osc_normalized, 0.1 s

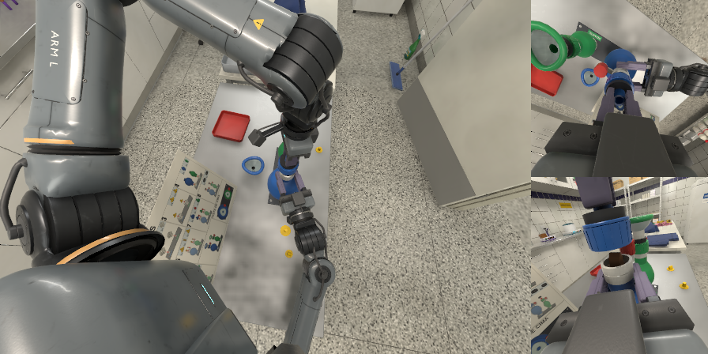R 406 183 953, 43 90 0, 90 -43 0, 47. L 405 185 1063, 0 0 -100, -52 -85 0, 20. Base. Head 49 67. Camera 198 44 1506, 25 29 -92, 76 -65 0

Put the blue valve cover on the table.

[0.000, 0.000, 0.000, 0.000, 0.000, 0.000, 0.22, -0.022, 0.063, 0.023, 0.001, -0.001, -0.011, 0.99, 0.000, 0.000, 0.000, 0.000, 0.000]
